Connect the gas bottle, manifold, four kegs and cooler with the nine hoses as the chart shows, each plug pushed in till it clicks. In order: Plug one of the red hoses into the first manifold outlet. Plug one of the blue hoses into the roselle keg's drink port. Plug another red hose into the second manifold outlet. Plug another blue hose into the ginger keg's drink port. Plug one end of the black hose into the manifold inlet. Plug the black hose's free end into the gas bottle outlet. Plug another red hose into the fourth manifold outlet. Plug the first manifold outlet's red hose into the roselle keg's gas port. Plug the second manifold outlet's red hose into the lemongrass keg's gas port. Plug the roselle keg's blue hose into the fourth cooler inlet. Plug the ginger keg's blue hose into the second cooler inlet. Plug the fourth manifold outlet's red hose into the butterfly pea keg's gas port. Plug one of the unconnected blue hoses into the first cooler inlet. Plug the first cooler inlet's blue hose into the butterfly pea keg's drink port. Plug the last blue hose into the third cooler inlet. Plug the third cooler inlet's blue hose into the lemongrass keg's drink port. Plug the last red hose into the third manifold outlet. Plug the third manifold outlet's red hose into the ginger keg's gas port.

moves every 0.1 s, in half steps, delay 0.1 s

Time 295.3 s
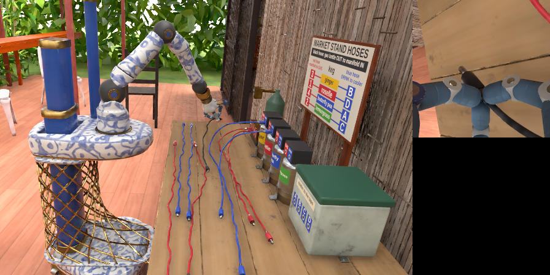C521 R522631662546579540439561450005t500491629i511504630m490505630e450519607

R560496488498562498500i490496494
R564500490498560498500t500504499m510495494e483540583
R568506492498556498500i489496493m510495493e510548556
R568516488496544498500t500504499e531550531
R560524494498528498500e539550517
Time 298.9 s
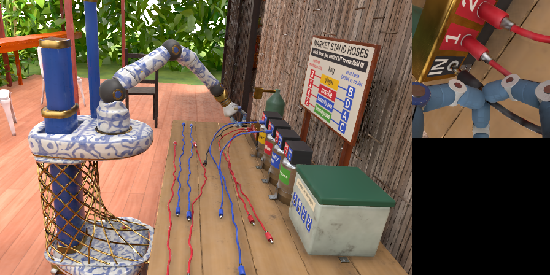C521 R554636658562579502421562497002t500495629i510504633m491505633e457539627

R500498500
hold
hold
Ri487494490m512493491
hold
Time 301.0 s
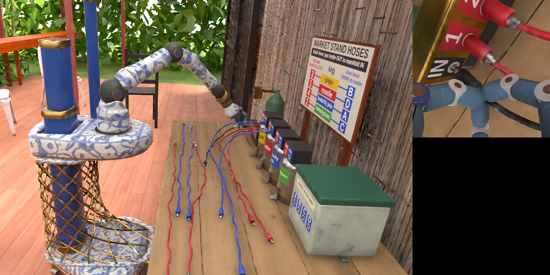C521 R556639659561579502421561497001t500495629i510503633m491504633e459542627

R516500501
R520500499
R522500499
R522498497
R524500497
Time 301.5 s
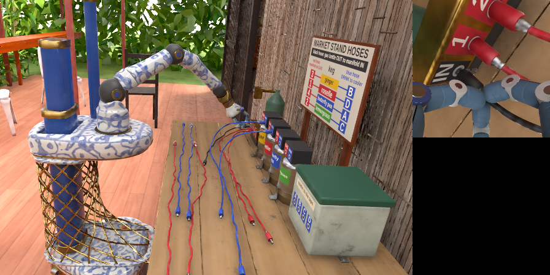C521 R559639660561579502421561497001t500496629i510506633m491506633e462544626

R524500497
R522500497
R522500497
hold
hold
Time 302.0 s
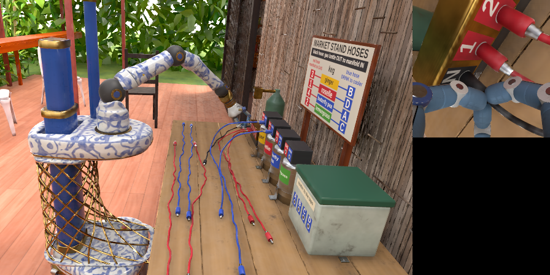C521 R561638660561579502421561497002t500497628i510507633m490507633e463545625

hold
R506502496t500500501i490492492m511492492
R500502496t500492503i498497496m502497496
R498502494t500483505i508503499m493503499
R496500496t500481506i511506500m489506500
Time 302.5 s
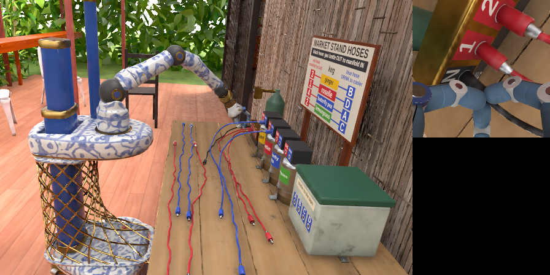C521 R560639660561579502421561497004t500493629i510506632m490506633e462544625

R494500496t500482505i513507501m489507500
R492502496t500491502i513507503m493504501
R494500496t500493501i512508503m498502500
R494500496i511507503
R492496496t500498499
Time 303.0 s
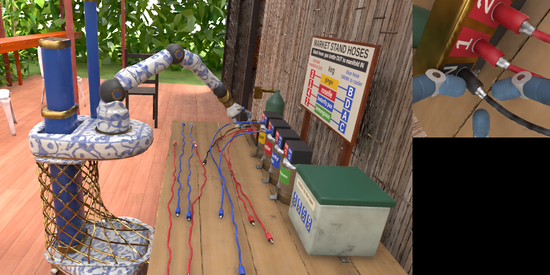C521 R559638660562579502421562497031t500475634i519510631m479512633e461543626

R490490494t500501499i508506503
R488474494t500503499
R484458495500502500500i503502502
R474446485500506500500i497498500
R461444469500512500500i494496499
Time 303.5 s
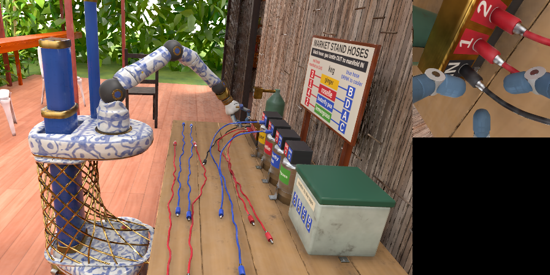C521 R556632658562579501421562498038t500476633i528516634m479513633e456536624

R444446448500524500500i494496499
R434452430500536502500t500501500i497498499m502498500
R431456414500546502500i497498499m500499500
R435458402500554502500t500501499i496498498m503498498
R449456394498558502500t500501500i498499500m502499500
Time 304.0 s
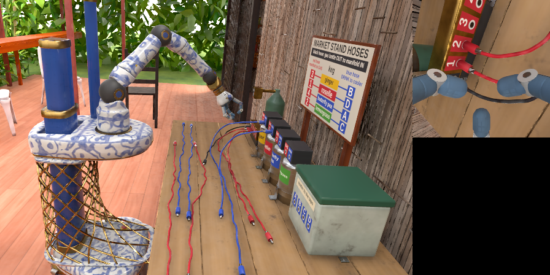C521 R542620643561579488423562517032t500477633i522513633m480512633e444523623

R462456389498560502500t500501500i498499499m503499499e474476485
R462464387498562502500t500504498i494497497m506496497e480480487
R451474394498562502500t500499500i499500500m500499500e486484488
R445496396498564502500t500503499i496497498m504498498e494492494
R445520398498564502500t500500501i502501502m497502502
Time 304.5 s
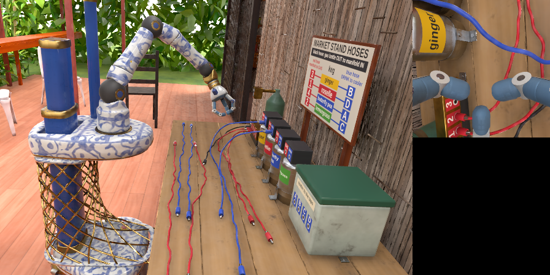C521 R528610614546579459443561554022t500479631i516510631m485509630e436515618

R445540396498562502500
R445550396500562502500t500499501e532514491
R443554396500560502500e543514477
R447556398500558502500e547516472
R451560410500550500500e551520472
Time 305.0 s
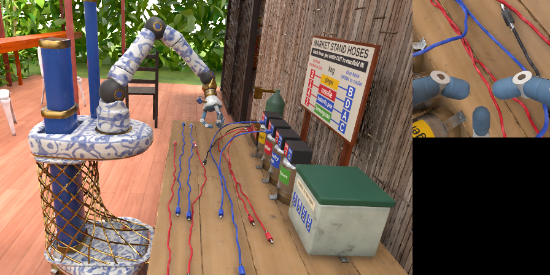C521 R513619587517579441479561576026t500479632i518511633m482510632e441516616

R462566429500542500500e553526472
R477570459500534502500e557538480
R493572484500526502500e558546488
R500562498500514500500e546538491
R500546500
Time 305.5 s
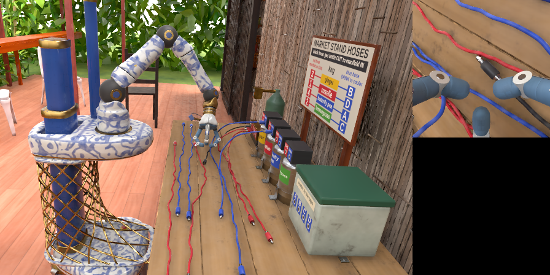C521 R504639572493579439509562578026t500479632i518511633m482510632e457527610

R500524502
R500508502
hold
hold
R500500494502514500500t500498500i502501500m498501500
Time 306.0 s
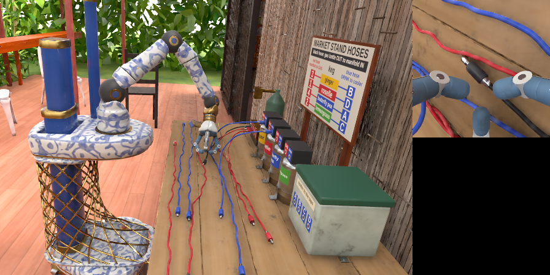C521 R504643572493579439509562578026t500479632i518511633m482510632e459529610

R498502486502528500500e521512475
R497504484500536502500e529516465
R498504486500536502500e527520467
R500506488500536500500e525520467
R500506488500536500500e525518465
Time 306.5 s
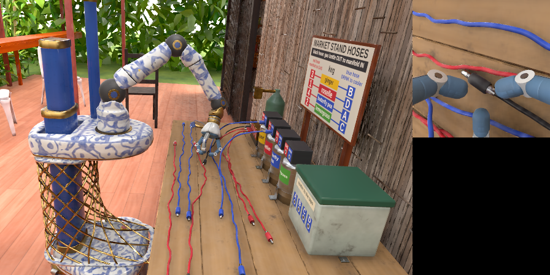C521 R503644569475579444532561572030t500477632i520512633m480511632e465533603

R498506488500536500500e525520467
R498508488502536500500e523520465
R498510490502536500500e523522461
R500510490500536500500e521524463
R500514492500534502500e521526463
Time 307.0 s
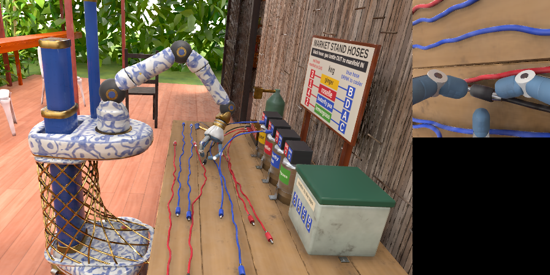C521 R502646567460579454552561560030t500477632i520512633m480511632e470537595

R500516494502530502500e519524463
R500518494502518500500e513518476
R500518498500504500500e506512492
R500512502500486500500
R500504502500470500500
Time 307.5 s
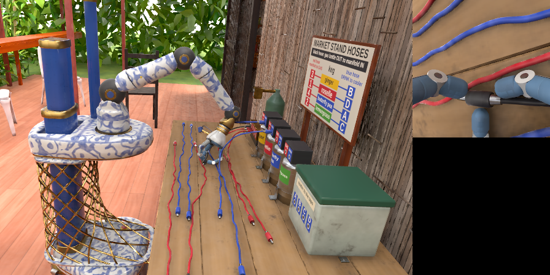C521 R502650566453579461560561551029t500477632i520511632m480510632e474543589

R500504504500462500500m501503501
R500504504500460500500i500501501
R500504504500458500500m501504501
R500504504498458500500
R500504504498458500500i501502502m501505501
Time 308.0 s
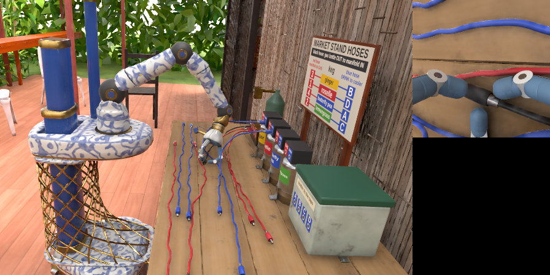C521 R503650566470579447539561569028t500477632i519510632m479509632e470537594

R500504504498458500500m501505501
R498504504498458500500i502503502
R498504504498460502500t500503500i499500501m504502500
R500506502498474502500t500505500i497499501m505499500
Rt500505500i497498501m505498500
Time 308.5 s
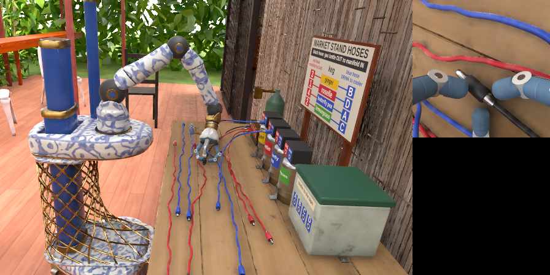C521 R504650567488579440515561578024t500479632i517509632m482510632e467533598

Rt500504500i496498500m504498500
Rt500504500i495499500m505498500
Rt500504500i495499500
R498504498500498500500t500499500i495499500m505498500
Ri500501500m504498500
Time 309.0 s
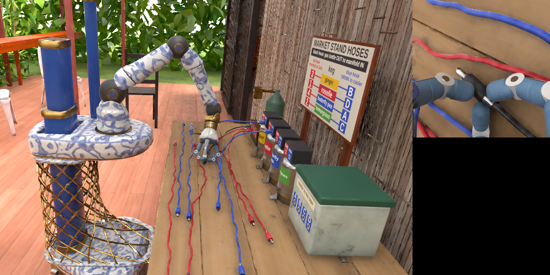C521 R503650566489579440514561578014t500483632i513507633m488507633e466533598

Rm504498500
Rt500502499i497499498m502499498
Rt500504498i494498497m504499496
R500504498m503499497
hold
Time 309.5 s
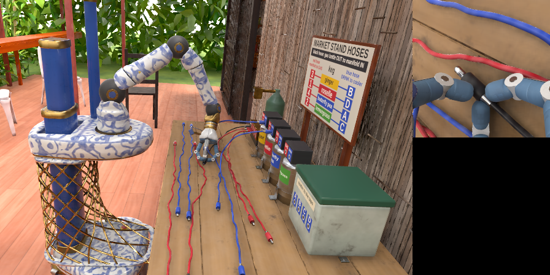C521 R503651566489579440514561578012t500483631i513506632m489506632e467533598

R500506498t500502500
hold
hold
hold
hold
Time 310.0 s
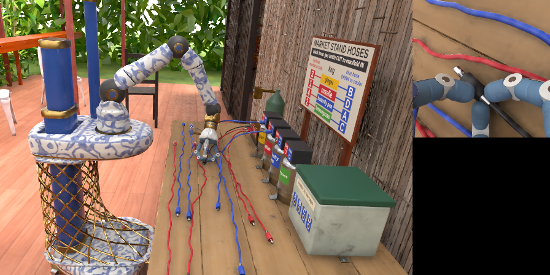C521 R503651567489579440514561578011t500484631i512505632m489505632e467533598

R500490500
R502474504
R502454510t500502499m505498497
R502438512500498500500t500502499i494498497
R500422512500488500500t500503499m506497496
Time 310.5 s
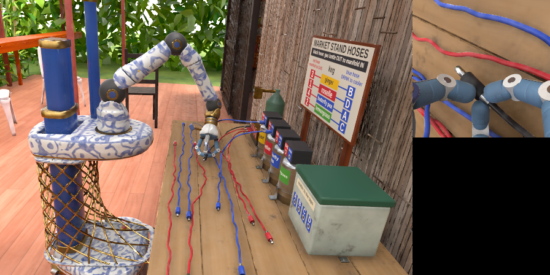C521 R504644568489579440514561578010t500485631i511505632m489505632e464529597

R503410516500474500500i493497495m507497495
R511408544500462500500i492497495m508497495
R524416577500454500500t500502499i491496494m509496494
R535430601498448500500t500503499i490496493
R538442611498444500500t500503498m510496493
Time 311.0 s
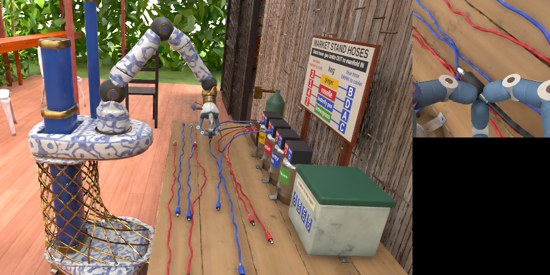C521 R509620583511580440486561578008t500487630i511505632m489504632e447514598

R540448615500440500500i489496492m511496492
R540448615500438500500t500503498i488496491
R540448611500438498500t500503499m512496492
R540448611500438498500
R539448609500438498500t500502500
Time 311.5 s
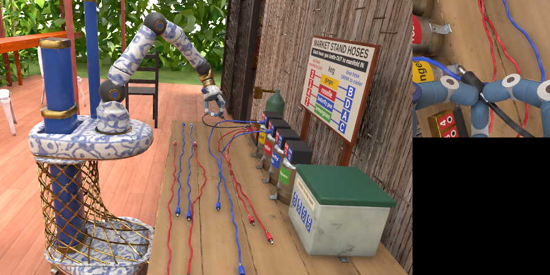C521 R520608610538579453450561561007t500488629i511505632m490504632e442511601

R539448609500438498500m512497491
R540446611500438498500
R542446611502438498500i487496490
R544448611502442498500
R543450607502446498500t500501500
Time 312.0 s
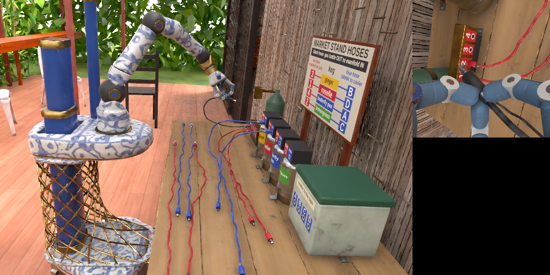C521 R532592644559579483424561521007t500488629i511505632m490504632e441511603

R545458599502454498500m513497490
R549470585502462498500
R552494562502474498500
R553514540502484498500t500501501i486497490m513498490
R545522519
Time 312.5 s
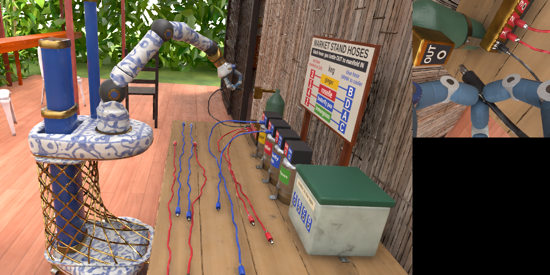C521 R545587664561579502421561497007t500488630i511505632m490505632e451520607

R532522505t500505498i488495492m512495492
R516514499m512494492
hold
Ri487494491
R500500498t500503499m512495491
